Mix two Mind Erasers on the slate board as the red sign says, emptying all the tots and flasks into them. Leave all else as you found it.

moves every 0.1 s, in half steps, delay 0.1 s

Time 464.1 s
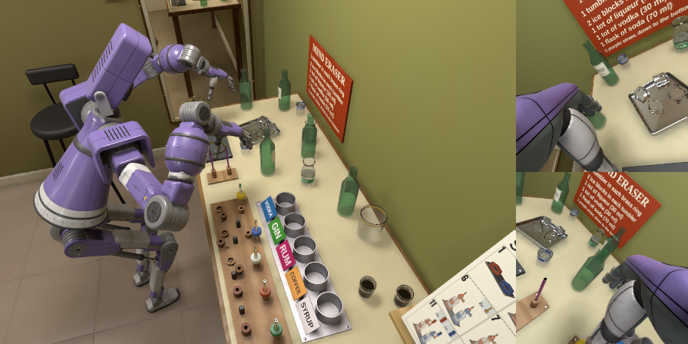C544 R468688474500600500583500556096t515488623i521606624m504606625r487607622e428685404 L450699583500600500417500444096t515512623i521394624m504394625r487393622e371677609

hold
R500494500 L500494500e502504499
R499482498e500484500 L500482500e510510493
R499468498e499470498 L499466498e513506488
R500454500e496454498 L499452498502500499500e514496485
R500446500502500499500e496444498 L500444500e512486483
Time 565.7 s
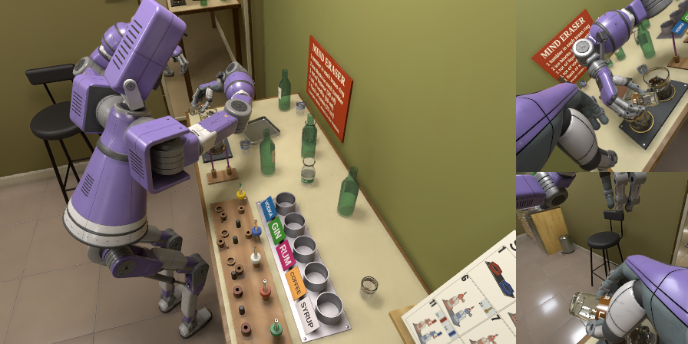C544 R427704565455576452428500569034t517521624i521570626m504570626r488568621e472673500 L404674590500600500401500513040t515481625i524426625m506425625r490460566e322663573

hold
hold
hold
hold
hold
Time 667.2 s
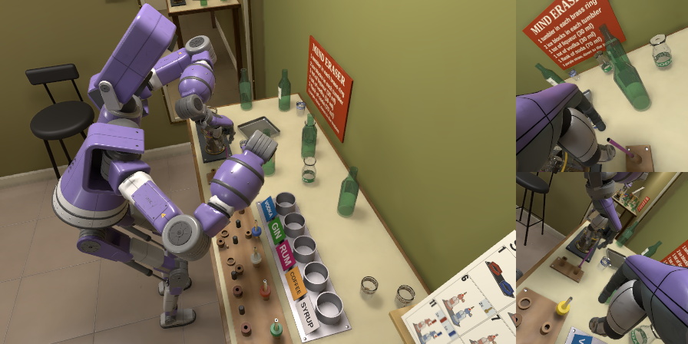C544 R485691450498600505482494598013t515527624i515567626m506543574r490540566e450671372 L460702499500600500423500436012t516472624i516434625m506457575r490460566e441640556

L500528500t499496500i500505500e500482487
L500516500t499496500i500505500e500486490
Lt499496500i500505500
L500504500t500495500i500505500
Lt500495500i500505500
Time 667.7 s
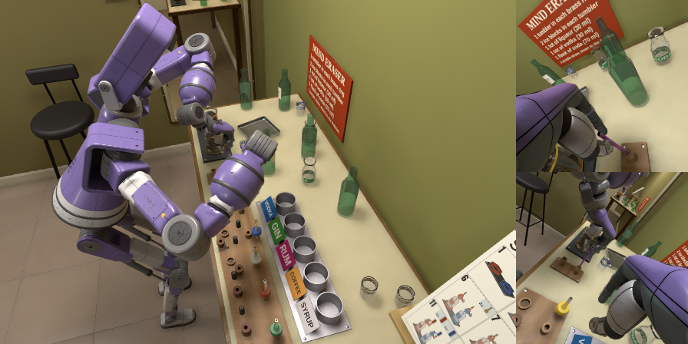C544 R485691450498600506482494598013t515527624i515567626m506543574r490540566e450670372 L460708499501600500424501436001t515466624i516442626m506457575r490460566e441637554

Lt501495500i501506500
Lt500499500i500503500
Lt500495498i501506497m500500499r500500499
Lt501492497i502508497m500500497r500500497
Li501506497
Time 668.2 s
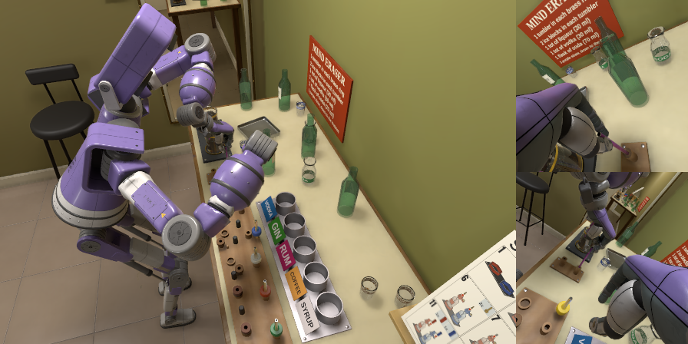C544 R485691450498600506482494598013t515527624i515567626m506543574r490540566e450670372 L460708499501600500423501436000t515463625i516446626m506457574r490460566e441637554

Lt501491498i501508498m500500497r500500497
Lm500500497r500500497
L500498500m500500497r500500497
L500488500
L500474500m500500497r500500497
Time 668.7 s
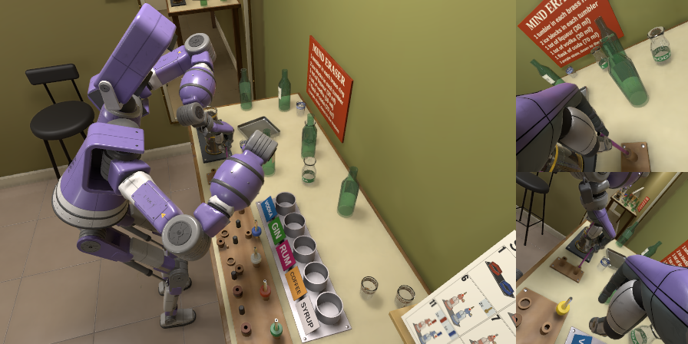C544 R485691450498600506482494598013t515527624i515567626m506543574r490540566e450670372 L460707499501600500423501436000t515462625i516445626m506456569r490460561e441637554

L500450503500502500500e478448504
L499430506498506501500e464432512
L498414521500516500500t502492497m500499498r500499499e447436539
L494410539501526502500e433458570
L490410557501532502500e420478590
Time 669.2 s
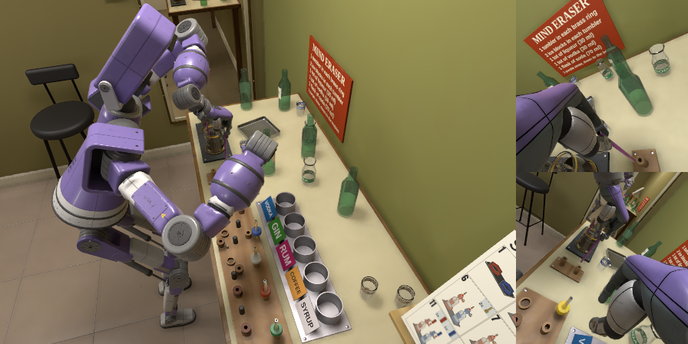C544 R485691450498600506482494598013t515527624i515567626m506543574r490540566e450670372 L460691502501600500419501442000t515462625i516445626m506456566r490459558e434626558

L484412569500536500500m500500499r500499499e409504602
L479420576500534500500e399514602
L473426585500534500500
L467436589501534502500
L463450595501532502500
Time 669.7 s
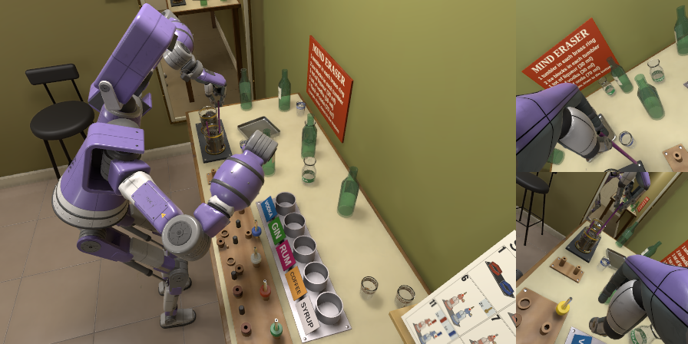C544 R485691450498600506482494598013t515527624i515567626m506543574r490540566e450670372 L455670521501600500405500470000t515462624i516445626m506456564r490458557e409626583

L460466600501530502500
L456482602500528500500
L456500605501526502500
L456514605501524502500
L459528603501522502500
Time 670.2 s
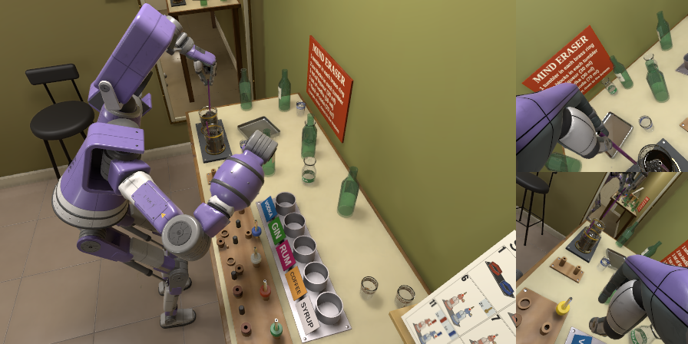C544 R485691450498600506482494598013t515527624i515567626m506543574r490540566e450670372 L444664548500600500400500495000t515462624i516445626m506456564r490458557e377643599

L461536599500522500500
L466542588501520502500
L472542573503516500500
L483534548503510500500
L490524530500506500500
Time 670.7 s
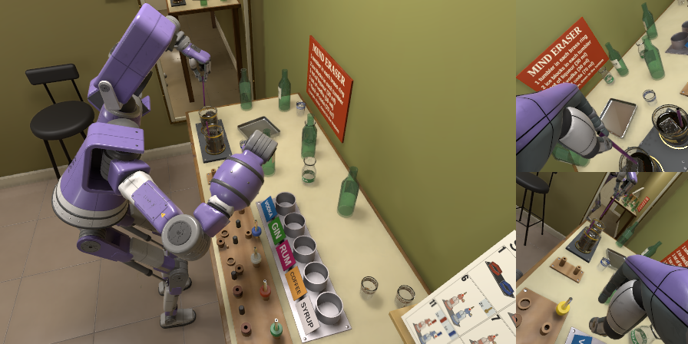C544 R485691450498600506482494598013t515527624i515567626m506543574r490540566e450670372 L435674570500600500401500512000t515462624i516445626m506456564r490458557e351659598

L496512511
hold
hold
hold
L508502497500500497500
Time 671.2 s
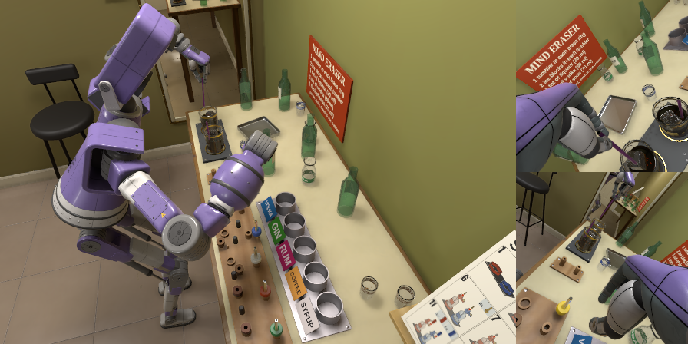C544 R485691450498600506482494598013t515527624i515567626m506543574r490540566e450670372 L434676572500600500401500514000t515462624i516445626m506456564r490458557e347661596

L514504492498500494500
L525506484497500490500
L530512480495500486500
L524522485496500488500e498508497
Re501504502 L511530494e492514496
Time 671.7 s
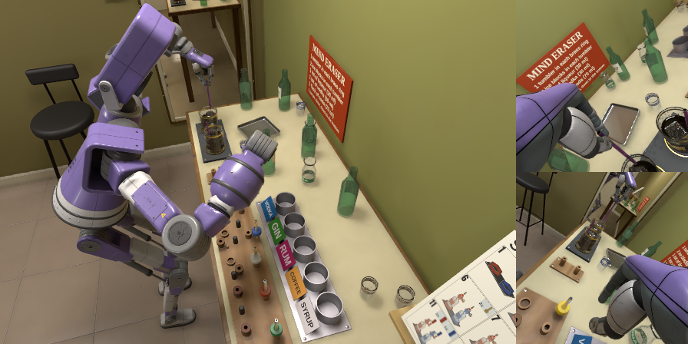C544 R485691450498600506482494598013t515527624i515567626m506543574r490540566e450670372 L440678569507600497401508513000t515462624i516445626m506456564r490458557e348661597

L502534499
L498536501
L498542501
L498540501
L498538501
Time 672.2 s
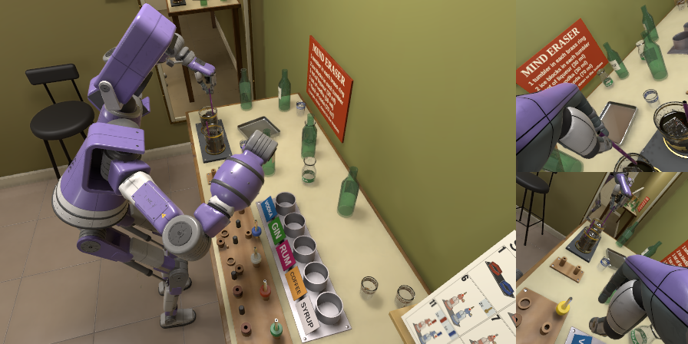C544 R485691450498600506482494598013t515527624i515567626m506543574r490540566e450671372 L441688569509600497401509513000t515462624i516445626m506456564r490458557e345663595

L498538501
L498538501
L498540501
L497538500
L498534501
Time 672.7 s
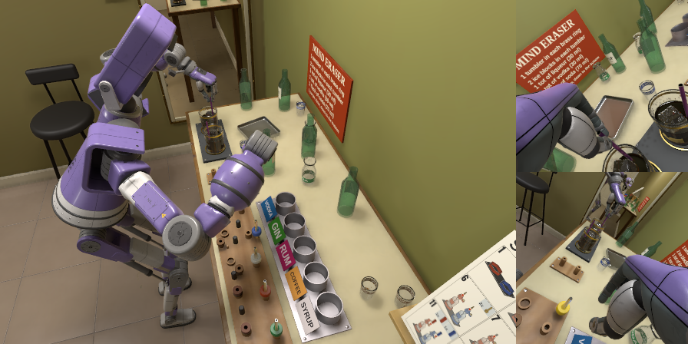C544 R485691450498600506482494598013t515527624i515567626m506543574r490540566e450671372 L440698569509600497401509513000t515462624i516445626m506456564r490458557e341664594

L498524501
L498516501
hold
L500502500
hold
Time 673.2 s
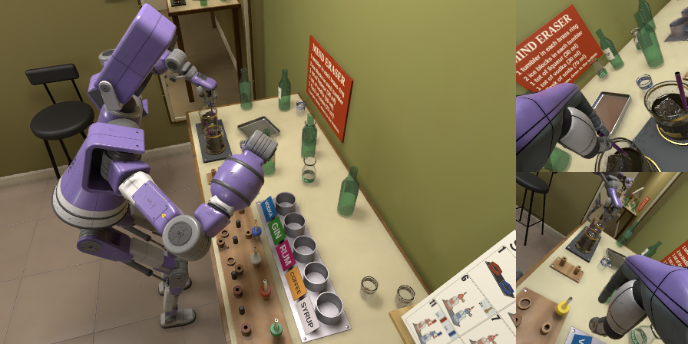C544 R485691450498600506482494598013t515527624i515567626m506543574r490540566e450671372 L440703569509600497401509513000t515462624i516445626m506456564r490458557e340664593

hold
hold
hold
Lt501495499i501506498
Lt500499500i500501500
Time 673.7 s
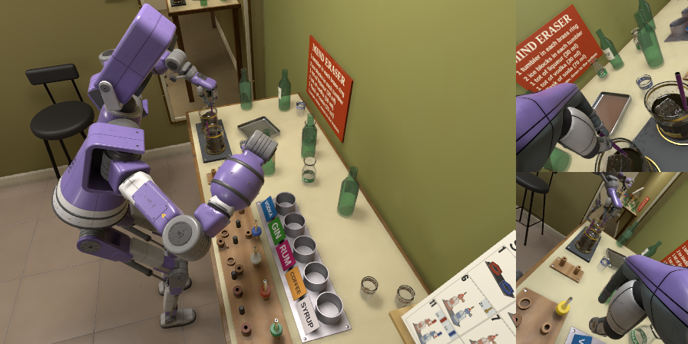C544 R485691450498600506482494598013t515527624i515567626m506543574r490540566e450671372 L440703569509600497401509513000t515462624i516445626m506456564r490458557e340664593

Lt500501500i500499500
Lt500501500i500498500
Lt500502500i500498500
Lt500502500i499497500
Lt500507499i499492499m500500502r500501503
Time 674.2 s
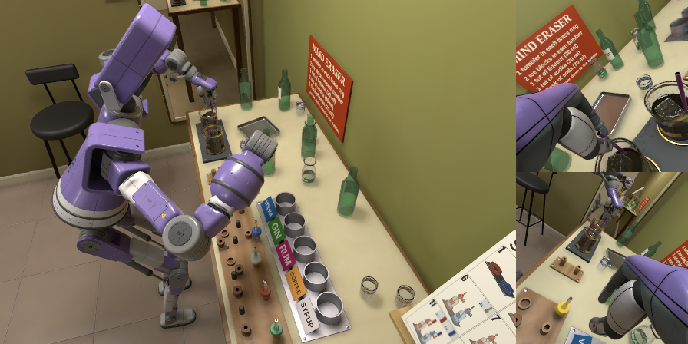C544 R485691450498600506482494598013t515527624i515567626m506543574r490540566e450671372 L440703569509600497401509513000t515465625i516443626m506456564r490458557e340664593

Lt500509499i499490499m500501505r500501505
Lt500506500m500500505r500501506
Li500496500m500499504r500501505
Lm500499503r500501504
hold
